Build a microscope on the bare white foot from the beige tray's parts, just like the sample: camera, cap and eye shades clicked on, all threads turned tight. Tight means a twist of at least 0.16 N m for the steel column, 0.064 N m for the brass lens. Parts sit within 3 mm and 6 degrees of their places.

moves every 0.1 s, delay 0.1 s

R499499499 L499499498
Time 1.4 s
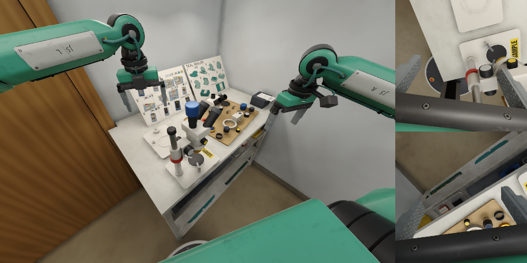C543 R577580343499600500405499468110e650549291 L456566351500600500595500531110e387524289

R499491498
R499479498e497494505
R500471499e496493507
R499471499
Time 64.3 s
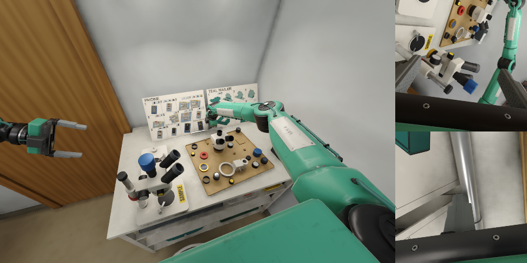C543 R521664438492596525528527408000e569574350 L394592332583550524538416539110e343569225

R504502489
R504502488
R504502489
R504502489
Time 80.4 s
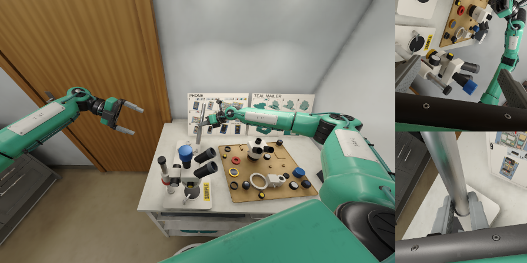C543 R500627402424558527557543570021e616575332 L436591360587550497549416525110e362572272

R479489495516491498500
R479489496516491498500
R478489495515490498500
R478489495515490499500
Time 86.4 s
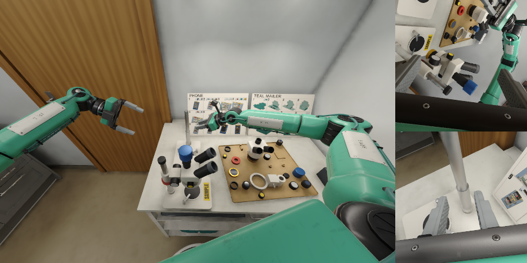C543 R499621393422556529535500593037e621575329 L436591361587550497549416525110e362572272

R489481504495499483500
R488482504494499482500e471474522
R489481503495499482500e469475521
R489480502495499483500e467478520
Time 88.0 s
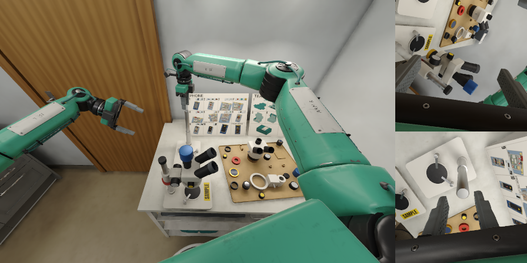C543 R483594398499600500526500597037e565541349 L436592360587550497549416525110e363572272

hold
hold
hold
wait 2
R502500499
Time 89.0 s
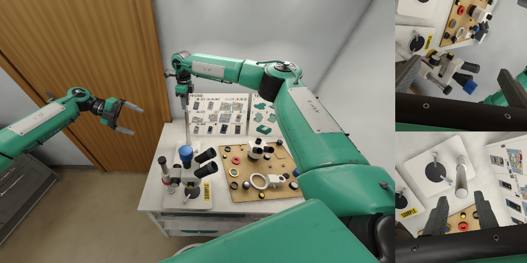C543 R484594399500600500526500597037e563541349 L436592360587550497549416525110e362572272

R502516498
R502522498
R502522499
R502521499
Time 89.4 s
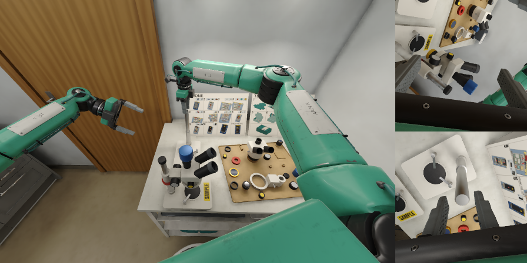C543 R484601398500600500526500597037e564544350 L436592360587550497549416525110e362572272

R501519498
R501511498
hold
hold
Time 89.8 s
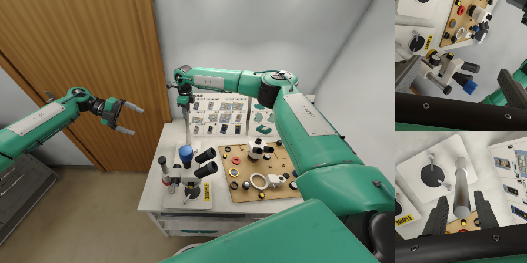C543 R484608398500600500526500597037e565548350 L436592360587550497549416525110e362572272

R500499499500511500480
R500499499500523500500
R501499499500536500500e496496499
R501499498500546500500
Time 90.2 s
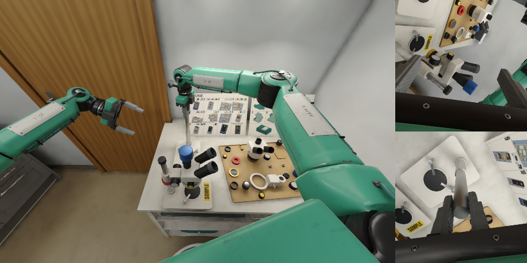C543 R484608399500600500547500588021e564548350 L436592360587550497549416525110e362572272

R501499498501551500500
R501499498501552500495
R500499498501551500500
R500499498500552500500
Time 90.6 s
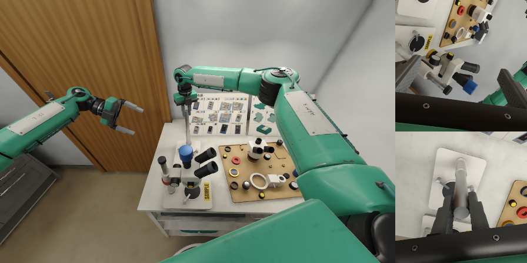C543 R484608398500600500597500524021e564545350 L436591360587550497549416525110e362572272

R500499498500551500500
R500499498500552500500
R500499498500552500500e495494499
R500499498500551500500
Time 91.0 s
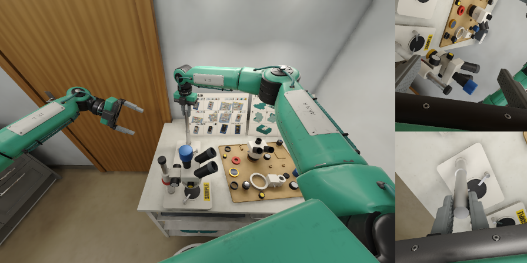C543 R484608399500600500591500458021e564544350 L436591360587550497549416525110e362572272

R500499498500551500500
R500499498500552499500
R500499498500553499500
R500499498500550500500
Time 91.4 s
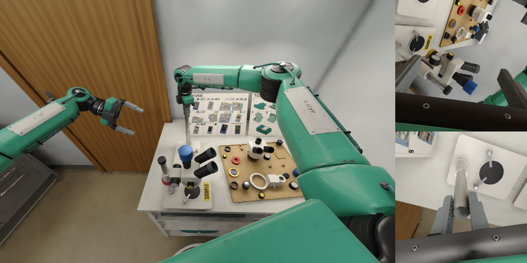C543 R484608399500600500537500407021e563541349 L436592360587550497549416525110e362572272

R500499498500541500500
R500499498500528500511
R500499498500505500500
R500499498500483500500
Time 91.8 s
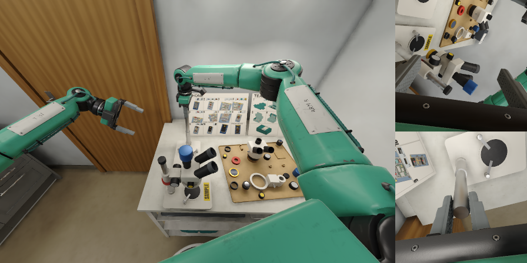C543 R484608398500600500490500401032e563540349 L436592360587550497549416525110e362572272

R501499499500463500500
R501499499500450500500
R501499499500446500500
R501499499500446500500
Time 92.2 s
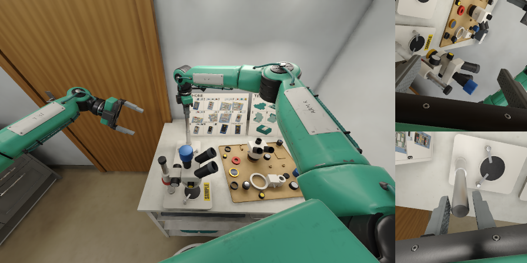C543 R484608398500600500543500410032e563542349 L436592360587550497549416525110e362572272

R501499499500445500500e498504500
R501499499500445500500
R501499499500445500500
R501499499500445500500
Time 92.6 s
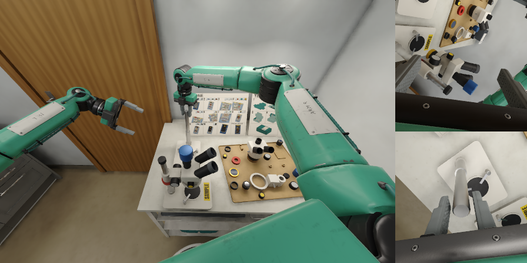C543 R484608398500600500595500469032e564543350 L436591360587550497549416525110e362572272

R501499499500445500500
R501499499500445500500
R501499499500445500500
R501499499500445500500
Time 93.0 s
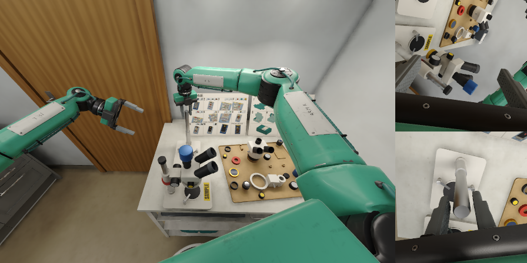C543 R484608398500600500588500548032e564546350 L436591360587550497549416525110e362572272

R501499499500445500500
R501500499500445500500
R500499498499445500500
R500499498499445500500e496503500
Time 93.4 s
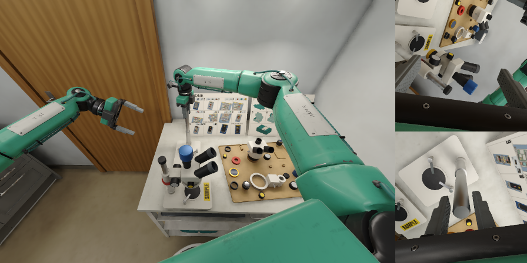C543 R484608398500600500525500597032e565548350 L436591360587550497549416525110e362572272

R501499499500445500500
R501499499500445500500
R501499499500445500500
R501499499500444500500
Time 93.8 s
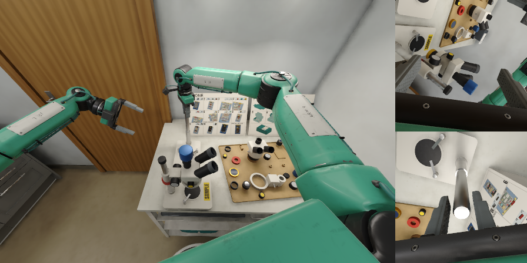C543 R484607398500600500447500585032e565548350 L436591360587550497549416525110e362572272

R501499499499445500500
R501499499499445500500
R500499499500445500500
R501499499500445500500
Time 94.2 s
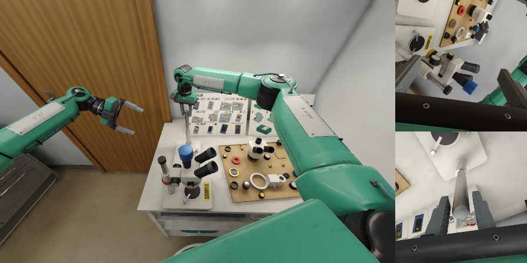C543 R484607399500600500402500519032e565550351 L436591360587550497549416525110e362572272

R501500498500445500500e497500500
R501500498500447500500
R501499499500457500500
R501498499500468500500
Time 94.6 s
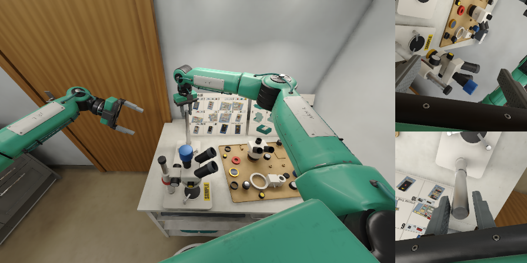C543 R484608398500600500417500444032e565550351 L436591360587550497549416525110e362572272

R501499499500483500500
hold
hold
hold
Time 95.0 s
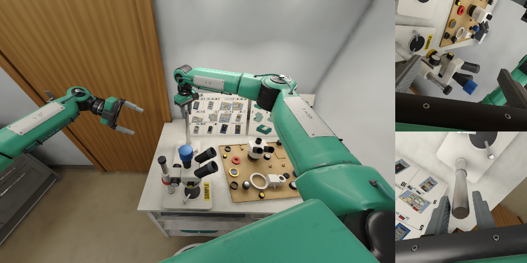C543 R484608398500600500431500428032e565551351 L436591360587550497549416525110e362572272

R501499499500511500484
R501499499500524500500
R500499499500539500500
R500499498500550500500
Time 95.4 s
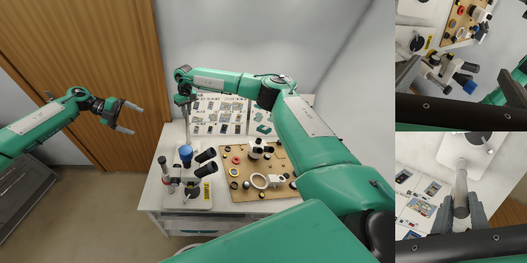C543 R484608398500600500416500446022e565551351 L436591360587550497549416525110e362572272

R500499498500554500500
R500499499500555500500
R501499499500555500500
R501499499501555500500e496496500
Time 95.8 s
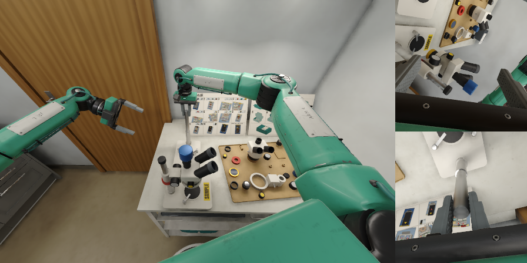C543 R484608398500600500403500522022e565551351 L436591360587550497549416525110e362572272

R501499499501555500500
R501499498500555500500
R501499498500555500500
R500499498500556500500
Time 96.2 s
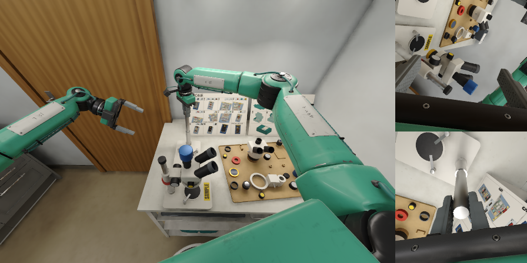C543 R484608398500600500449500586022e565549350 L436591360587550497549416525110e362572272

R500499498500555500500
R501499498500555500500e495496500
R501499498500555500500
R501499498500555500500
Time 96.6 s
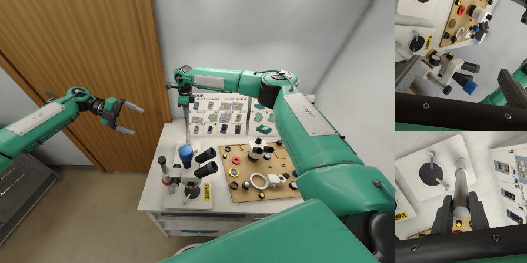C543 R484608398500600500528500596022e565548350 L436592360587550497549416525110e362572272

R501499498500555500500
R501499498500555500500
R500499498500555500500
R500499498500555500500
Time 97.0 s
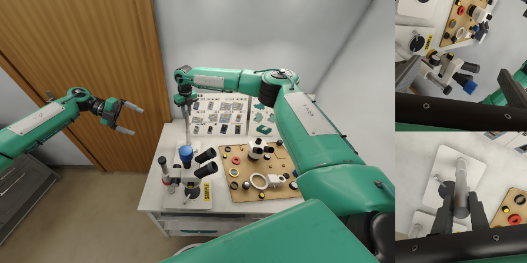C543 R484608398500600500589500546022e565547350 L436592360587550497549416525110e362572272

R500499498500556500500e495495499
R500498498500556500500
R500498498500555500500
R500498498500555500500
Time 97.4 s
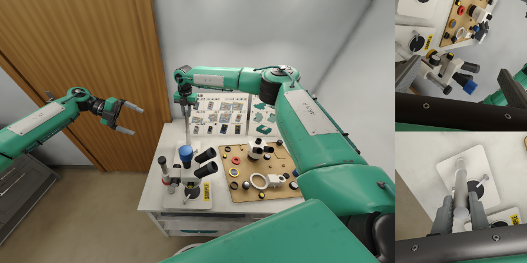C543 R484608399500600500594500466022e564544350 L436592360587550497549416525110e362572272

R500498498500555500500
R500498498500555500500
R500498498500555500500
R500498498500553500500e494494499
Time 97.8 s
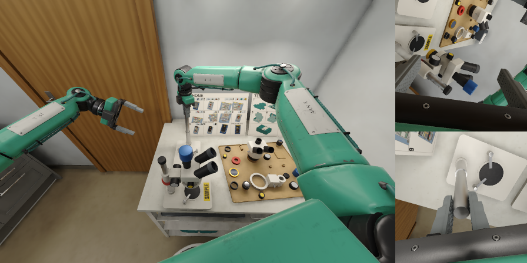C543 R484608398499600500540500408022e564542349 L436591360587550497549416525110e362572272

R500498498500544500500
R500498498500530499510
R500498498500505499500
R501499499500482500500
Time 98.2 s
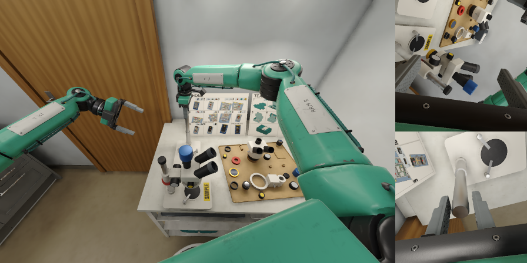C543 R484608398500600500487500401032e563540349 L436591360587550497549416525110e362572272

R501500499500463500500
R502500499500452500500
R501499499500446500500
R501499499500445500500
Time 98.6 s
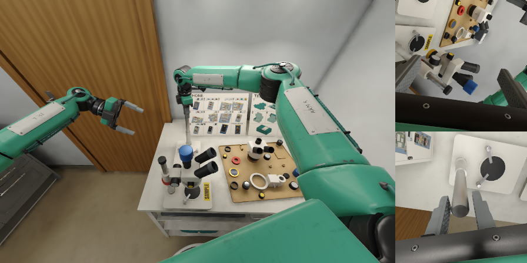C543 R484608398500600500543500410032e563542349 L436592360587550497549416525110e362572272

R501499499500445500500
R501499499500446500500
R501499499500445500500
R501499499500445500500
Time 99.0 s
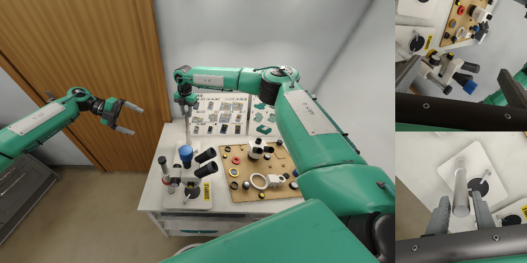C543 R484608398500600500595500469032e564544350 L436592360587550497549416525110e362572272

R501499499500445500500e496504501
R501499499500444500500
R500499499500445500500
R501500498500445500500
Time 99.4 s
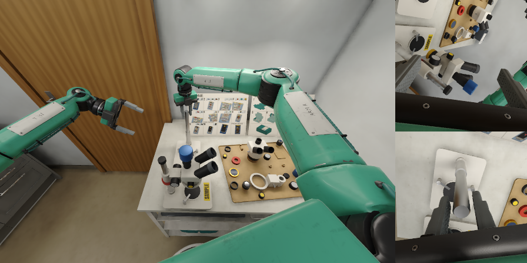C543 R484608399500600500588500548032e564546350 L436592360587550497549416525110e362572272

R501499499500445500500
R501499499500445500500
R500499499499445500500
R501499498499448500500
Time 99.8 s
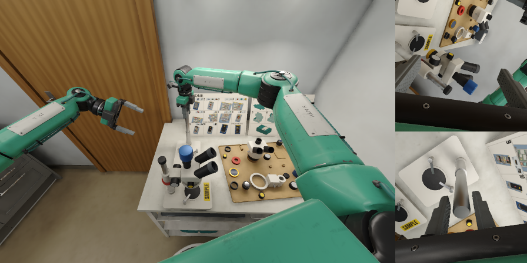C543 R484608398500600500515500599032e564548350 L436592360587550497549416525110e362572272

R501499499500468500500
hold
R500499499500498500500
hold
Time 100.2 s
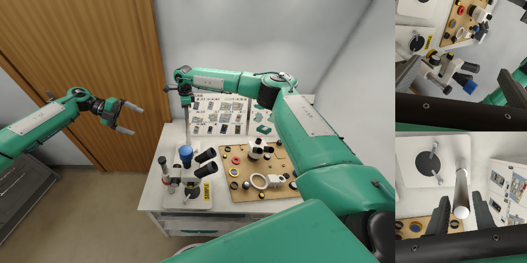C543 R484608399500600500486500599032e564549350 L436592360587550497549416525110e362572272

hold
R501499499500478500500
R501498499500455501500
R502499499500446501500e499501500
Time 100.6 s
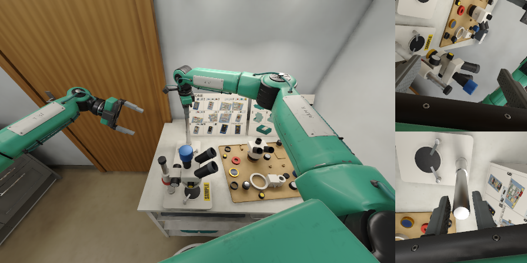C543 R484608399500600500465500594032e564549350 L436592360587550497549416525110e362572272

R502499499500445500500
R501499498500445500500
R500499498500445500500
R501499499500445500500
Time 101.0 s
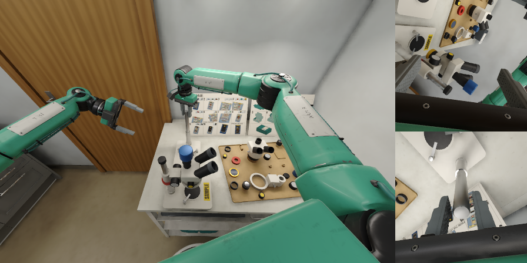C543 R484608398500600500408500539032e565550351 L436592360587550497549416525110e362572272

R501499499500445500500
R501499499500445500500
R501500499500447500500
R501499499500457500500
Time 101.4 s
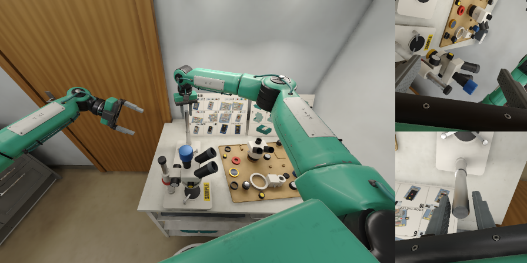C543 R484608398500600500408500460032e565551351 L436592360587550497549416525110e362572272

R501499499500470500485
R501499499500494500500
R501499499500517500500
R500499499500537500500
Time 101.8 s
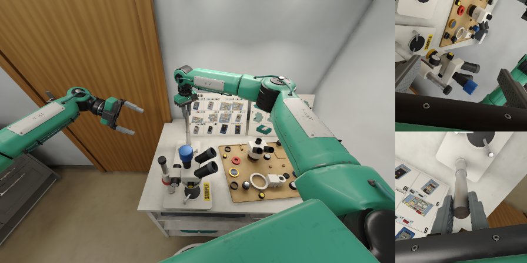C543 R484608399500600500423499436022e565552351 L436592360587550497549416525110e362572272

R500499499501550500500e495495500
R500499498501554500494
R501499498500554500500
R501499499500555500500
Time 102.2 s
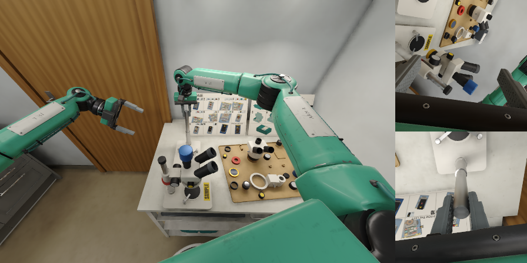C543 R484608398500600500400500502022e565550351 L436591360587550497549416525110e362572272

R501499499500556500500
R501499499500555500500
R501499498500555500500
R501499498500555500500
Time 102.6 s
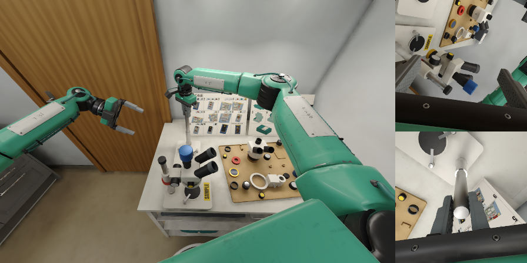C543 R484608399500600500433500574022e565550351 L436591360587550497549416525110e362572272

R501499499500556500500e494495500
R501499498500556500500
R501499498500555500500
R501499498500555500500
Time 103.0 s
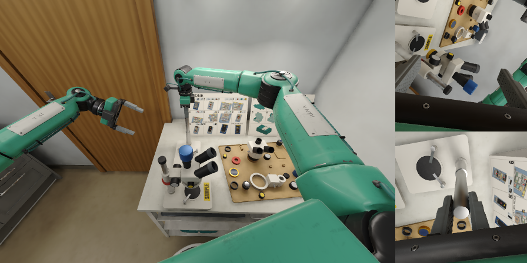C543 R484608399500600500508500600022e565548350 L436591360587550497549416525110e362572272

R501499498500555500500
R501499498500555500500
R501499498500555500500
R501499498500555500500
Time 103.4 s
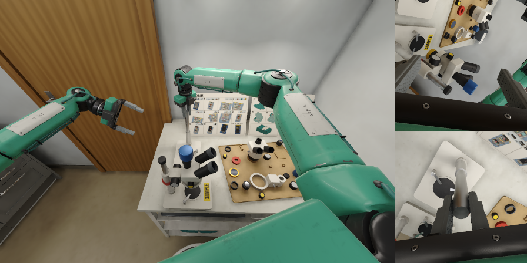C543 R484608398500600500578500562022e565547350 L436591360587550497549416525110e362572272

R501499498500555500500e494495500
R500499498500555500500
R500499498500555500500
R500499498500554500500
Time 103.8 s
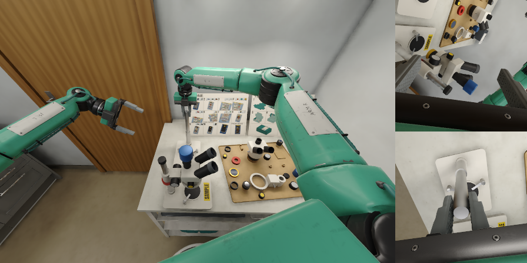C543 R484609399500600500599500486022e564545350 L436592360587550497549416525110e362572272

R500499498500555500500
R500499498500555500500
R500499498500555500500
R500499498500556500500e494494499
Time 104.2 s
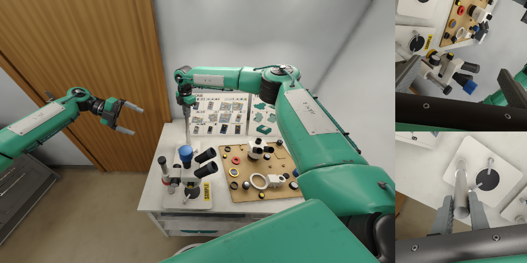C543 R484609399499600500558500419022e564543350 L436592360587550497549416525110e362572272

R500498498500554500500
R500498498500544500500
R500498498500530499510
R500498498500506499500
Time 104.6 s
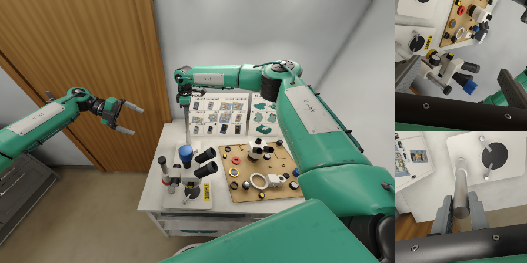C543 R484609398499600500492500400022e563540349 L436592360587550497549416525110e362572272

R500498498500482500500
R501499499500463500500
R502500500500451500500
R502500500500445500500
